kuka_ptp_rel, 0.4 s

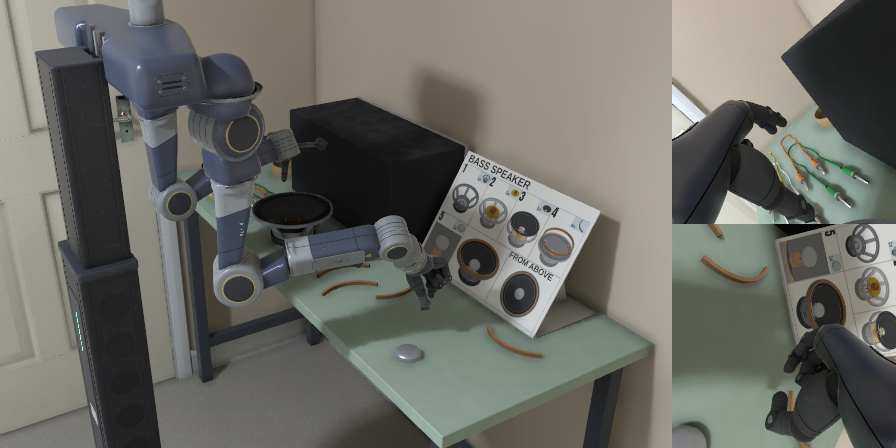R joints -8 5 30 93 25 -64 -75, 488 -284 77, 24 -28 -93, 76 66 0, 13, tips 17 26 106, 18 65 108, 6 43 74, -10 40 66, -21 40 59. L joints 6 10 -5 90 -63 -74 73, 491 403 169, 18 48 -86, -30 -81 -51, 94, tips 15 8 124, 24 -101 125, 6 -101 125, -10 -40 66, -22 -39 59. Torso joints 699. Base. Camera -394 -1362 930, 46 77 -44, 86 -52 0

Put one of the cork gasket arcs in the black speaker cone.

R: PTP_REL {A1 3.32, A2 10.06, A3 2.44, A4 -13.99, A5 -12.14, A6 10.37, A7 9.40}
R: GRIP(8.3)
R: SET_thumb({thumb_x -0.2, thumb_y 2.0, thumb_z 0.0})
R: SET_index({index_x -0.8, index_y -0.8, index_z 0.7})
R: SET_middle({middle_x 0.1, middle_y 0.0, middle_z 1.1})
R: SET_ring({ring_x 0.1, ring_y 0.0, ring_z 1.2})
L: PTP_REL {A1 0.00, A2 -0.03, A3 0.00, A4 0.05, A5 0.00, A6 0.00, A7 -0.01}
L: GRIP(93.4)
